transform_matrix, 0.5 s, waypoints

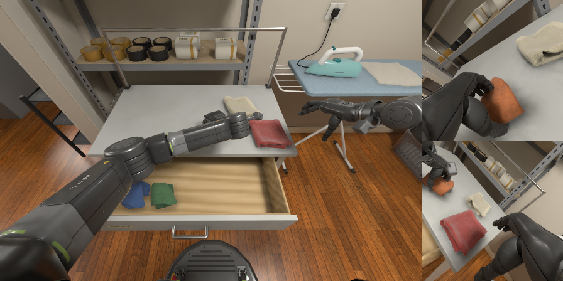R 496 -359 973, 21 12 -97, 86 46 24, 96, tips 16 -12 123, 21 104 125, 4 106 125, -13 107 121, -28 104 103. L 574 -29 866, 21 11 -97, -88 -41 -23, 75, tips 15 -2 124, 21 -92 125, 4 -92 125, -12 -92 121, -28 -93 108. Base. Head 0 49. Camera 87 -3 1386, 63 0 -77, 0 -100 0
right matrix: -0.470 0.856 0.215 0.496 0.883 0.456 0.115 -0.359 0.001 0.244 -0.970 0.973; gripper: 0.096; thumb: 0.016 -0.012 0.123; index: 0.021 0.104 0.125; middle: 0.004 0.106 0.125; ring: -0.013 0.107 0.121; little: -0.028 0.104 0.103
left matrix: 0.428 -0.880 0.206 0.574 -0.904 -0.414 0.108 -0.029 -0.010 -0.233 -0.972 0.866; gripper: 0.075; thumb: 0.015 -0.002 0.124; index: 0.021 -0.092 0.125; middle: 0.004 -0.092 0.125; ring: -0.012 -0.092 0.121; little: -0.028 -0.093 0.108
base: 0.000 0.000 0.000
head: -0.001 0.849

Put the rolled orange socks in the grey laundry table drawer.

right thumb: 0.015 -0.012 0.124; index: 0.021 0.106 0.125; little: -0.028 0.104 0.102
left matrix: 0.427 -0.880 0.207 0.575 -0.904 -0.413 0.107 -0.027 -0.009 -0.233 -0.972 0.845
